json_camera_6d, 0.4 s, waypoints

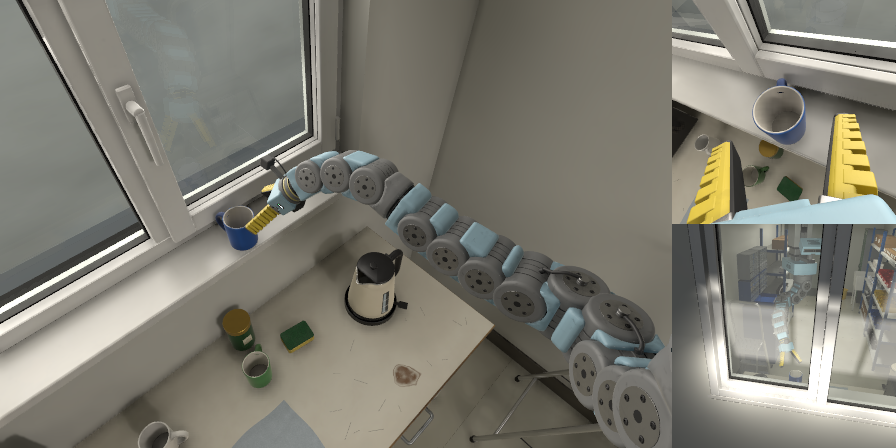R -194 -31 989, -70 35 62, 20 -74 64, 92. Base. Camera 2040, 2 -65 -76
{"arm": {"position": [-0.194, -0.031, 0.989], "rotation": [-0.684, -0.572, -0.453, 0.198, -0.743, 0.640], "gripper": 0.092}, "base": [0.000, 0.000, 0.000]}

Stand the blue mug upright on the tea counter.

{"arm": {"position": [-0.257, 0.001, 1.040], "rotation": [-0.682, -0.573, -0.454, 0.198, -0.742, 0.640], "gripper": 0.092}, "base": [0.000, 0.000, 0.000]}
